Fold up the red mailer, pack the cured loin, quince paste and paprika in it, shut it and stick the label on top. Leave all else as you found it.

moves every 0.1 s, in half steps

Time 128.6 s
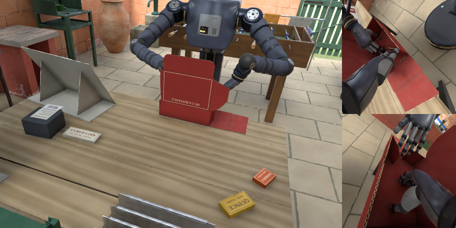C531 R518655525500600499582499443068t515504624i521587625m504587625r487589622l473590609e453604603 L574641510522594475588470464030t556396574i527355596m505347602r483356599l460377585e644605554

L549512492507488511500i501501500r500499498
L548514502509486511500i500501501r500498497
L546514504509486511500i499501502r500498497
L537516507510488513500
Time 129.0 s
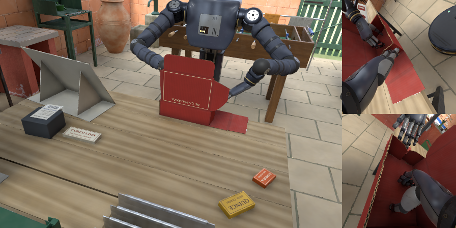C531 R518655525500600499582499443068t515504624i521587625m504587625r487589622l473590609e453604603 L584644511515597483594480471030t556396574i527356596m505347602r483358601l460377585e655605560

L531520510512488516500
L529520510512488516500
L529520512512488516500
L528518522508486519500
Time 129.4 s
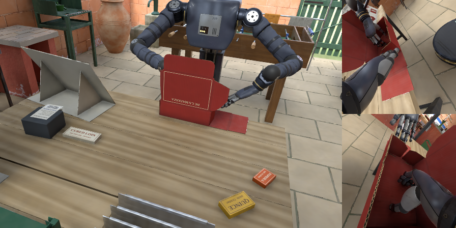C531 R518655525500600499582499443068t515504624i521587625m504587625r487589622l473590609e453604603 L590648515504600493598495479029t556396574i527356597m505347602r483358601l460377585e662605567

L528514532505482521500
L528512534505478521500
L528514534504478521500
L528514534503480523500
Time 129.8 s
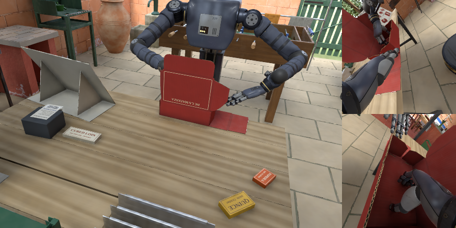C531 R518655525500600499582499443068t515504624i521587625m504587625r487589622l473590609e453604603 L596651523488599495599512495029t556396574i527356597m505347602r483358601l460377585e673602580

L528512534503480523500
L528514534504480521500
L528514536504480521500
L528514536505480521500
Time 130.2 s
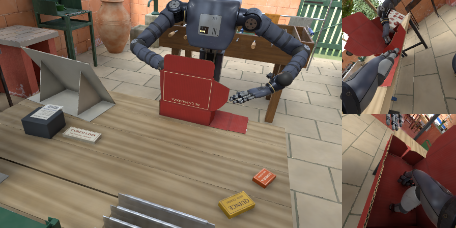C531 R518655525500600499582499443068t515504624i521587625m504587625r487589622l473590609e453604603 L601653530474596494596526509029t556396574i527356597m505347602r483358601l460377585e682598594

L527514529504482519500
L514508516503490510500
hold
L498502498
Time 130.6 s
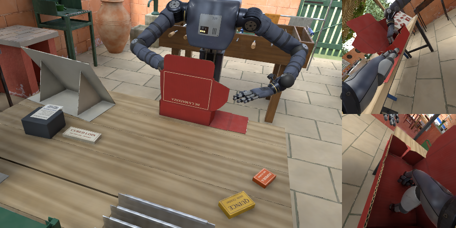C531 R518655525500600499582499443068t515504624i521587625m504587625r487589622l473590609e453604603 L604654534466594493592535518029t556396574i527356597m505347602r483358601l460377585e684598603

hold
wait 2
Lt505504502i500503503m500501501
Lt520524515i498512513m499509509r500499499l501501501
Lt519553533i496525521m499523517r502510509l503503505
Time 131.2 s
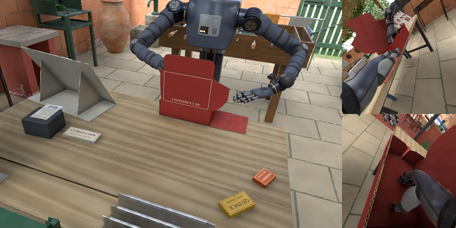C531 R518655525500600499582499443068t515504624i521587625m504587625r487589622l473590609e453604603 L604654534466594494592534518032t562401578i526360601m505349604r483358601l460377585e684598603

Lt494580545i495532522m499535519r503521515l506508509
Lt449591537m500533514r504530517l510515514
Lt443569519i498513506m500524507r503525511l509515513
Lt461538503m500513503l506511509
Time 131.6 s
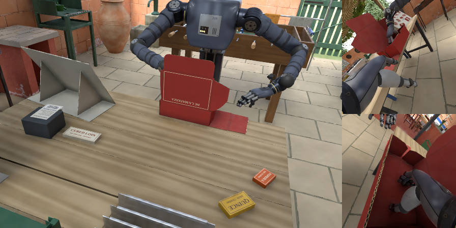C531 R518655525500600499582499443068t515504624i521587625m504587625r487589622l473590609e453604603 L604654534466594494592534518082t546486625i521394624m504385623r487384619l468388596e684598603

Lt487516497l502505504
Lt492500499i500502500m500504500r500504500l501503502
L496502501497494508500t494489500i500510501m500511500r500511500l501507504
L491504505494486517500i500511500m500512500r500512500l501509505
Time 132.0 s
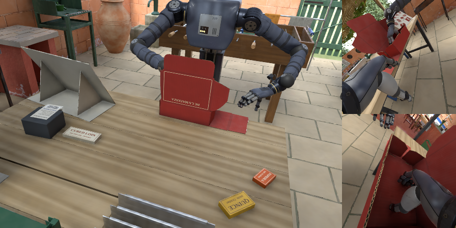C531 R518655525500600499582499443068t515504624i521587625m504587625r487589622l473590609e453604603 L604654534464593492591537519093t517506624i521400626m504397625r488397622l472398604e683600604

L489504509493482521500t498487500i500508499m500512500r500512500l501510504
L489504509491480523500t500495500i500508499m500512500r500512500l501510504
L489506509491480523500t500494500i500505500m500505500r500505500
L489506507491480523500i500506500m500505500r500505500e464544562
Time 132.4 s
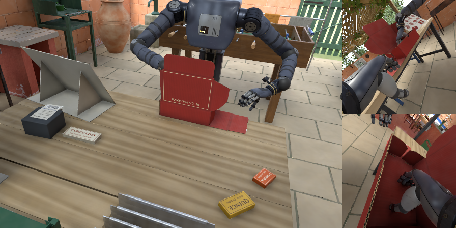C531 R518655525500600499582499443068t515504624i521587625m504587625r487589622l473590609e453604603 L601655536451585480580553529068t515495624i521412625m504412625r488411622l473410609e678610619

L489506505491480523500t500495500i500501500m500499500
L490510503491480523500t500499500i500501500m500501500r500501500l500499500
L492516501489480523500i500501500m500502500r500501500l499498499
L495522495485478522500
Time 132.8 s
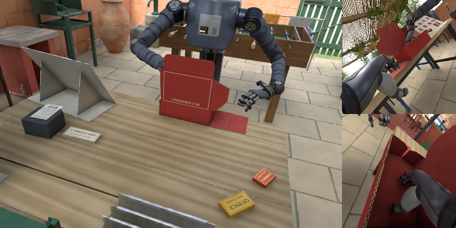C531 R518655525500600499582499443068t515504624i521587625m504587625r487589622l473590609e453604603 L599656536441573466564568535064t515492624i521414625m504412625r488413622l473412609e666620632

L497528492483478522500
L499530490483478520500
L497532490483478520500l500498499
L497532490483478520500
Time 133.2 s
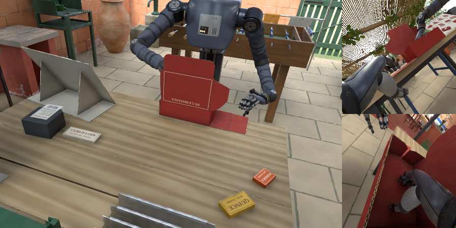C531 R518655525500600499582499443068t515504624i521587625m504587625r487589622l473590609e453604603 L599662534437557447545582535063t515492624i521415625m504414625r488413622l473414610e646632640

L497532488483478522500
L497534488483478522500
L490550481483480520500e425528471
L480570469482482516500e429530439
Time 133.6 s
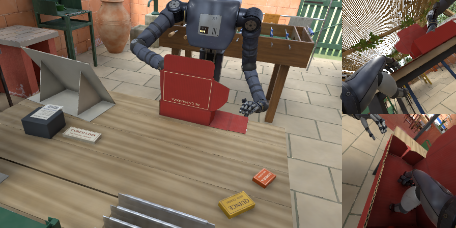C531 R518655525500600499582499443068t515505624i521587625m504588625r487589622l473590609e453604603 L598668532439540432527591530063t515492624i521415625m504414625r488413622l473415610e627639638

L472554452487488510500e446524429
L469514438e473514440
L482478449504506497500e510504471
L497456477509516493500e542494501
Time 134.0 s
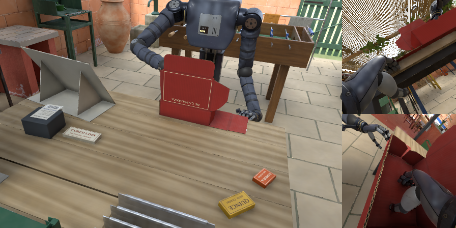C531 R518655525500600499582499443068t515504624i521587625m504587625r487589622l473590609e453604603 L592673520441532426520595524063t515492624i521415625m504414625r488414621l473415610e621642625

L504446497511522491500e561488512
L502440496511522489500t500498500i500502500m500502500r499500500e568484506
L497442492509524489500t500496500m500501500l499500499e569482492
L489446491509526491500t500490500i500505500m500502500l499500499e569482476
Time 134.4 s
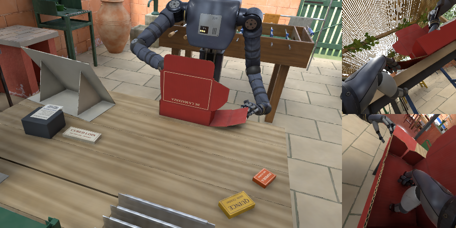C531 R518655525500600499582499442068t515505624i521587625m504587625r487589622l473590609e453604603 L592661519432541439531591527059t515491624i521416625m504417625r487416621l473415610e635639626

L487446490507528491500t500499500i500501500m499500500l499498499
L487446490507528491500t500499500i500502500m500502500r500502500l499494498
L481448490507526491500t500499500i500501500m500501500r500504500l499500498
L473454491505526491500t500492500i500504500m500502500
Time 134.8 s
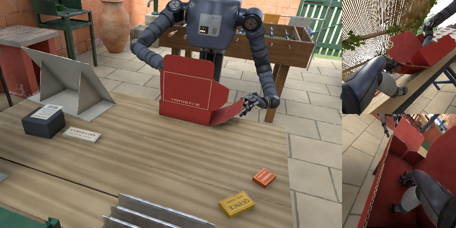C531 R518655525500600499582499442068t515504624i521587625m504587625r487589622l473590609e453604603 L590651518425548455541588525054t515488624i521418625m504418625r487417621l473416611e649635618

L469456492503526492500t501486499i500506500m500503500
L467456492503526492500t501485498i500507499m500505499r500505500l500504499
L465462494505524493500t501481496i500510499m500508499l500504500e529476443
L461468493503524492500t499506500i501499500m500503500e519478440
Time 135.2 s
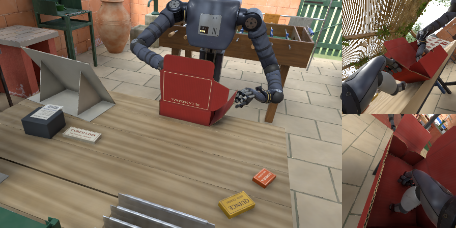C531 R518655525500600499582499442068t515504624i521587625m504587625r487589622l473590609e453604603 L581640518421555474552584517029t516470623i520429624m504424625r487423621l473421609e656630606

L457472491501524494500t499511502i501495501m500501501e508484438
L455474490503524494500t499511503i501495502m500502501r500504500l500504500
L457478491503524494500t500503501
L459486489500524496500t500499500
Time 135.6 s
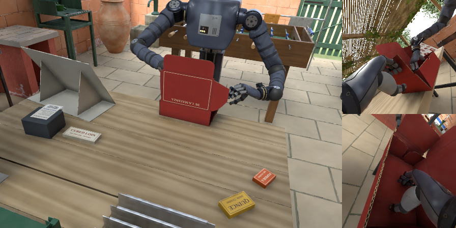C531 R518655525500600499582499442068t515504624i521587625m504587625r487589622l473590609e453604603 L572635517420559489558581508037t515479625i521427626m504427625r487427621l472425609e656627592

L459492489500522498500i500499500
L459492489500522498500t500498500i500501500m500502500r500501500l500502500
L463496489500520496500t500496499i500504499
L467502490499518494500t500492499i500506499m500502499l500501500
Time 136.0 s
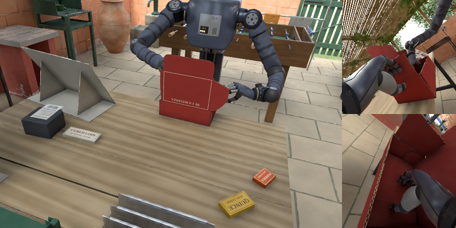C531 R518655525500600499582499442068t515504624i521587625m504587625r487589622l473590609e453604603 L564633515420561503560580498033t515477624i521430626m504429625r487428621l472427609e649625580

L471506490499518492500t500499500i499500500m500501500
L471508490499518492500i500497501r500501500
L473512491499516490500
L477514493498514486500i500494501
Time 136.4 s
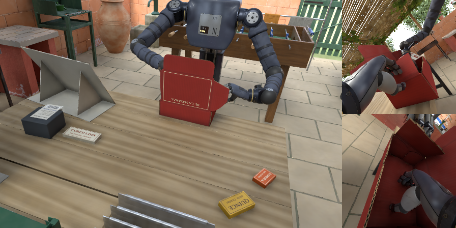C531 R518655525500600499582499442068t515504624i521587625m504587625r487589622l473590609e453604603 L558634514425565513564576488029t515476624i521433625m504430625r487429621l472427609e643623571

L479516493496514481500
L479516493496514479500i500495501l500501500
L481516494495512479500
L487516494493508477500
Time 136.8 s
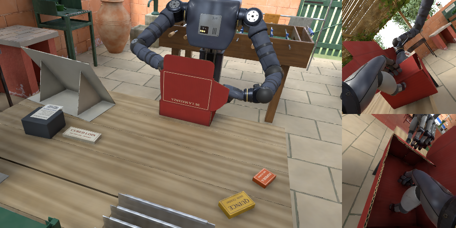C531 R518655525500600499582499442068t515504624i521587625m504587625r487589622l473590609e453604603 L555637513437575518572566478032t515476624i521428626m504431625r487429621l472428609e640619564

L490516497493508475500i500502500
L490516497493508475500i500503499m500501500r500501500l500501500
L490518497493506475500t500496499i500504499r500506500l500505500
L492518497493502477500t500492499i500504499
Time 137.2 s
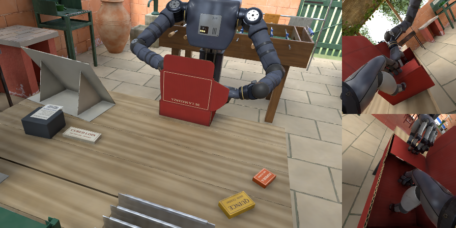C531 R518655525500600499582499442068t515505624i521587625m504587625r487589622l473590609e453604603 L554640513453586517581550471031t515476624i521431625m504430625r487431621l472429609e638615559

L494516499493500477500
L494516501493498477500t500495499
L494522501491500475500i500503499m500502499e504484486
L494528501492500469500m500502500
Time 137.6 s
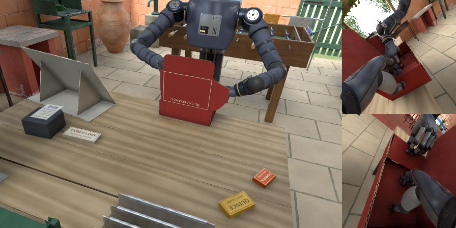C531 R518655525500600499582499442068t515505624i521587625m504587625r487589622l473590609e453604603 L554641513466593511588536469026t515473624i521432625m504431625r487434621l472433609e639612556

L496524501493500475500i500502500
L498516500
Lt500496500l500501500
Lt500494500i499503500m500501500
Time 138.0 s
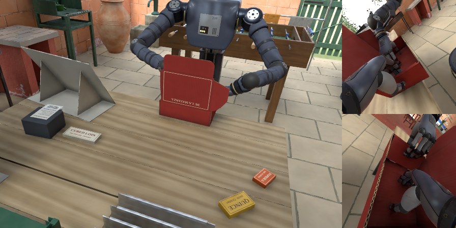C531 R518655525500600499582499442068t515505624i521587625m504588625r487589622l473590609e453604603 L554644513479597507592522467025t515472623i521433625m504432625r487434621l472433609e638610554

Lt500493499i499505499m500502499
Lt501491498i500506499m500503499r500502500l500502500
Lt501490497i500507498m500504499
Li500506499
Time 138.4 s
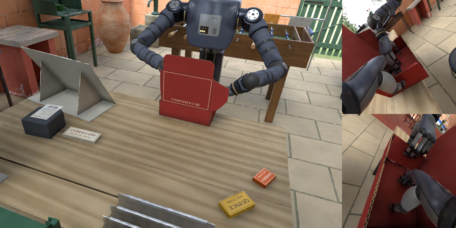C531 R518655525500600499582499442068t515505624i521587625m504588625r487589622l473590609e453604603 L554644513479597507592522467022t515471624i521434625m504433624r487435621l472435609e638610554

Lt501493498i500505499m500502500r501502499
Lt500494499i500503499
Lt500496499m500501500
L496508500500498496500t500497500i500502500r500501500
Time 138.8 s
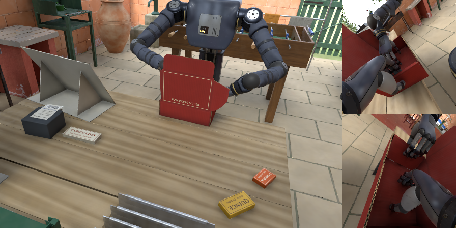C531 R518655525500600499582499442068t515505624i521587625m504587625r487589622l473590609e453604603 L554644513479598507592522467021t515471623i521435625m504434625r488436621l472435609e638610554

L494514501496498485500m499500500
L494522501491500475500t501494499i500503500m500501500
L494526501491500473500
L494526497491500475500t501492498
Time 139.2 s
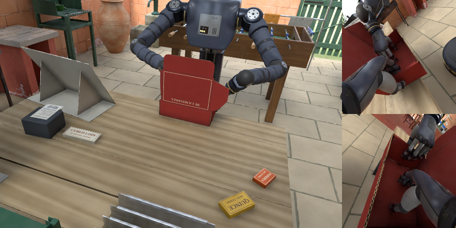C531 R518655525500600499582499442068t515505624i521587625m504588625r487589622l473590609e453604603 L553647513492600502594508467021t515471624i521435625m504434625r488436621l472435609e636608552

L494524487493500477500
L494518481494500481500t501487497i499507498m500503499r500501500l500502500
L500512484497500492500t501479493i499512496m500506498r500503499
L505508489501498504500t500475491i499515495m500507497
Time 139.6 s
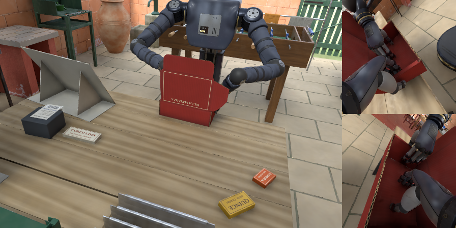C531 R518655525500600499582499442067t515506624i520588625m504588625r487589622l473590609e453604603 L553649511507600497594493466021t517470624i521435625m504434625r488435621l472437609e632607549

L507504491506498515500t500474491m500508498r500504499
L507502491507498521500t500475491i499515496m500508498
L507498491509498525500t500475490i499516495
L507496491510498530500t500475490m500509497r500506498
